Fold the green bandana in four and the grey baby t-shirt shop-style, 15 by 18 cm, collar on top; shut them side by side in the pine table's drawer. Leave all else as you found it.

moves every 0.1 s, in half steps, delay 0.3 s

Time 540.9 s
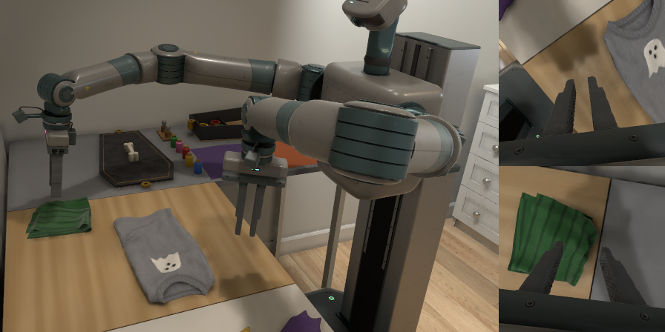C525 R382647520489599495460500591057e447575587 L506637464492600497400492502020e545551391

R509512505501506498500e500502494
R509512505500506500500
R509510503500506500500
R509510503500506500500
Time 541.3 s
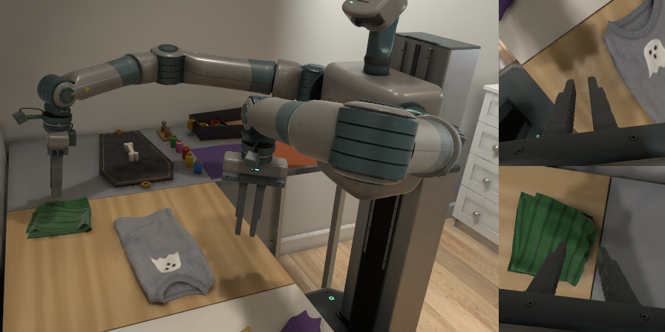C525 R383648520489599495461500592047e447575587 L506637464492600497400492502020e545551391

R508512503501506498500
R506514502501508498500
R506514502
R506514502501506498500
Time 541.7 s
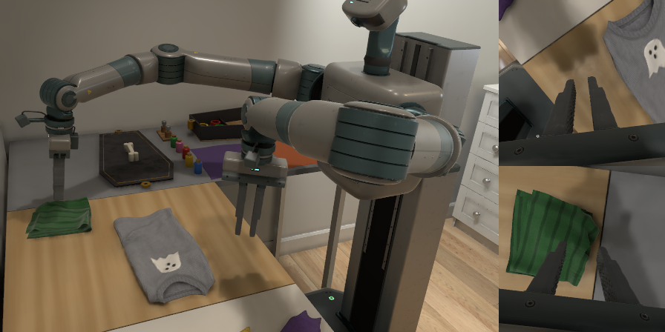C525 R384651521489599495464500593047e447575588 L506637464492600497400492502020e545551391

R506512502500506500500
R504512501
R502514501
R502514501498502499500
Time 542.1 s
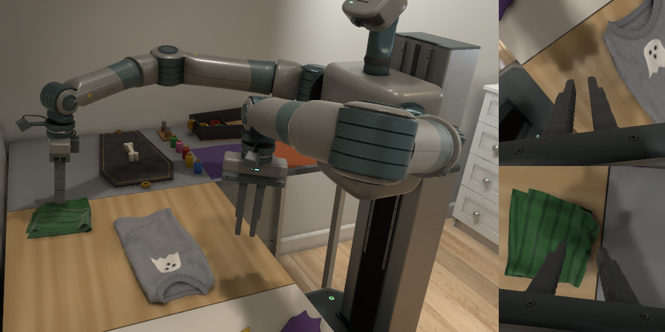C525 R384653521490599496468500595047e447577588 L506637464492600497400492502020e545551391

R502514501
R504514501
R502512501500502500500
R502512501
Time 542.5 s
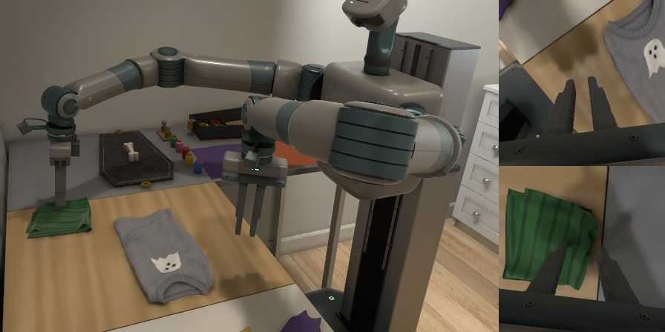C525 R384656521490599496469501595047e447578588 L506637464492600497400492502020e545551391

R502512501
R502514501
R502514501500502500500
R502512501
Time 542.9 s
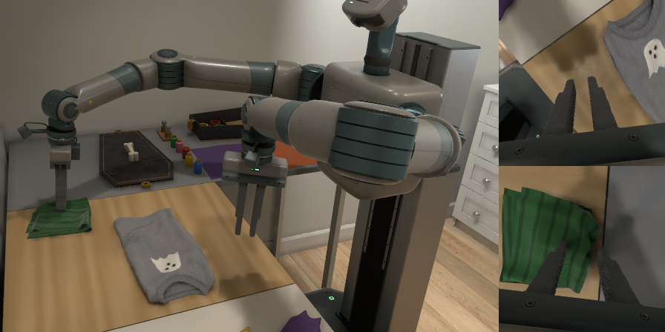C525 R384658521490599496470501595047e447579588 L506637464492600497400492502020e545551391

R502508501
hold
hold
hold
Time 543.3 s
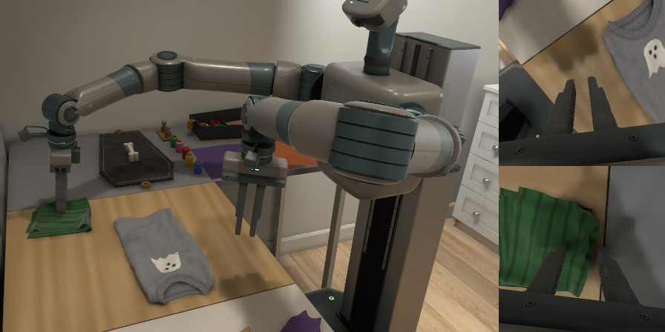C525 R384661521491599496471501596047e447580587 L506637464492600497400492502020e545551391

R504498501500500500497
hold
R502498501500500500497
R502498501
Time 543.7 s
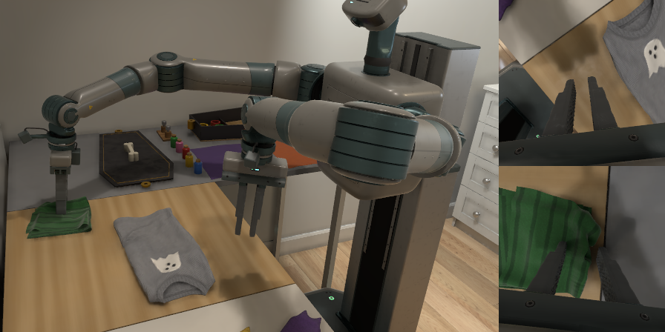C525 R384661521491599496471501596045e447581587 L506637464492600497400492502020e545551391

R502498501500500500497
hold
R502498501500500500497
hold
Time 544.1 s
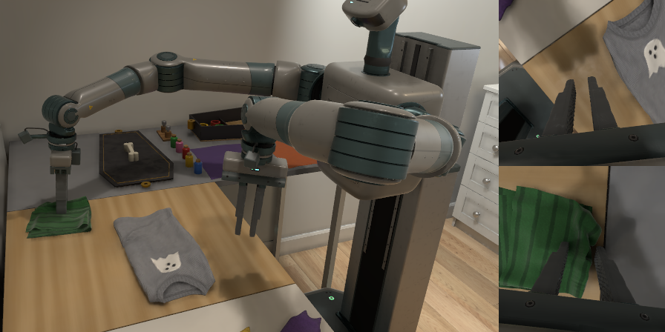C525 R384661521491599496471501596038e447581587 L506637464492600497400492502020e545551391

R502498501500500500497
hold
R502496501500500500497
hold
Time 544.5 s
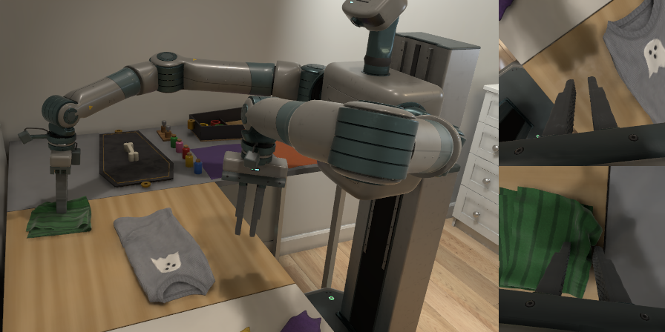C525 R384661521491599496471501596032e447581587 L506637464492600497400492502020e545551391

R502496501499500502497
hold
R502498501500500500497
R502498501500500500500
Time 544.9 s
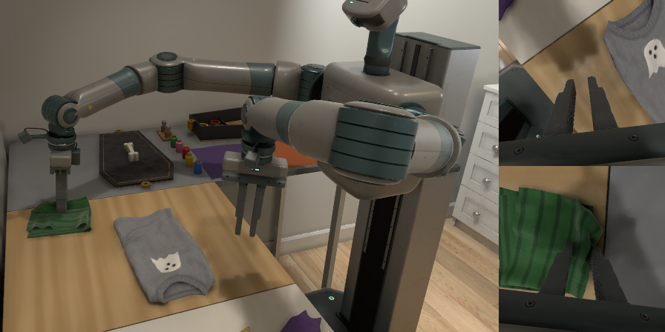C525 R384661521491599496471501596026e447581587 L506637464492600497400492502020e545551391

R502498501500500500497
hold
R504498501500500500497
hold
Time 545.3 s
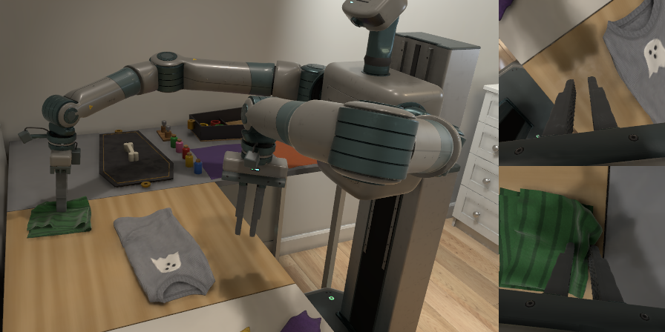C525 R384661521491599496471501596020e447581587 L506637464492600497400492502020e545551391

R502498501500500500497
R502498501
R502498501500500500497
hold
